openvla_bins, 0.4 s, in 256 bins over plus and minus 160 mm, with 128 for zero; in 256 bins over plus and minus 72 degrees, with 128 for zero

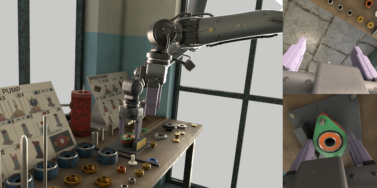R -52 175 1189, -8 98 16, -85 -15 51, 69. L 32 39 772, -12 99 12, 15 -10 98, 94. Base. Camera 452, 7 -98 -18

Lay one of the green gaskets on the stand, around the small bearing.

128 127 127 128 128 128 217 128 128 128 128 128 128 255 128 128 128
